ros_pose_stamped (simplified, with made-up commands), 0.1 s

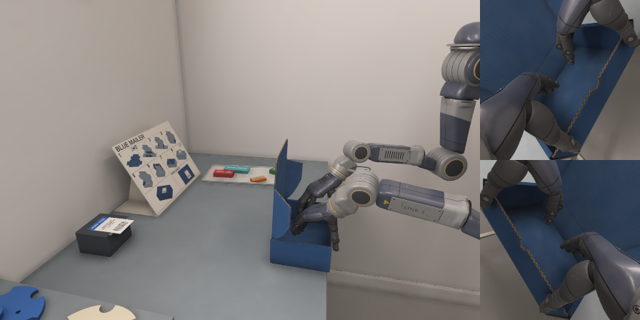R 470 -48 867, 3 1 -100, 88 47 3, 96, tips 15 -12 123, 21 104 125, 4 106 126, -13 107 122, -27 102 104. L 473 82 866, 3 -2 -100, -85 53 -4, 96, tips 15 12 123, 21 -106 124, 4 -106 125, -13 -106 121, -28 -105 102. Base. Camera 482 865 1388, 25 -90 -35, -97 -26 -3
right_pose: {position: {x: 0.4700, y: -0.0485, z: 0.8670}, orientation: {x: 0.515, y: 0.857, z: 0.014, w: 0.010}}
right_gripper: {position: 0.0960}
right_thumb: {thumb_x: 0.0152, thumb_y: -0.0125, thumb_z: 0.1229}
right_index: {index_x: 0.0208, index_y: 0.1041, index_z: 0.1248}
right_middle: {middle_x: 0.0040, middle_y: 0.1059, middle_z: 0.1255}
right_ring: {ring_x: -0.0129, ring_y: 0.1065, ring_z: 0.1215}
right_little: {little_x: -0.0271, little_y: 0.1016, little_z: 0.1037}
left_pose: {position: {x: 0.4731, y: 0.0820, z: 0.8662}, orientation: {x: -0.485, y: 0.874, z: -0.016, w: 0.008}}
left_gripper: {position: 0.0960}
left_thumb: {thumb_x: 0.0152, thumb_y: 0.0122, thumb_z: 0.1227}
left_index: {index_x: 0.0207, index_y: -0.1061, index_z: 0.1239}
left_middle: {middle_x: 0.0041, middle_y: -0.1062, middle_z: 0.1254}
left_ring: {ring_x: -0.0128, ring_y: -0.1064, ring_z: 0.1214}
left_little: {little_x: -0.0283, little_y: -0.1045, little_z: 0.1021}
base: {forward: 0.0000, left: 0.0000, turn_left: 0.000}

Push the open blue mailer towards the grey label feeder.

right_pose: {position: {x: 0.5071, y: -0.0499, z: 0.8666}, orientation: {x: 0.515, y: 0.857, z: 0.014, w: 0.010}}
right_thumb: {thumb_x: 0.0151, thumb_y: -0.0124, thumb_z: 0.1236}
right_index: {index_x: 0.0208, index_y: 0.1058, index_z: 0.1241}
right_middle: {middle_x: 0.0040, middle_y: 0.1061, middle_z: 0.1255}
right_little: {little_x: -0.0279, little_y: 0.1045, little_z: 0.1019}
left_pose: {position: {x: 0.5099, y: 0.0818, z: 0.8651}, orientation: {x: -0.486, y: 0.874, z: -0.016, w: 0.008}}
left_thumb: {thumb_x: 0.0150, thumb_y: 0.0124, thumb_z: 0.1230}
left_index: {index_x: 0.0206, index_y: -0.1063, index_z: 0.1245}
left_middle: {middle_x: 0.0041, middle_y: -0.1060, middle_z: 0.1253}
left_ring: {ring_x: -0.0127, ring_y: -0.1065, ring_z: 0.1213}
left_little: {little_x: -0.0282, little_y: -0.1044, little_z: 0.1021}
base: {forward: 0.0000, left: 0.0001, turn_left: 0.000}
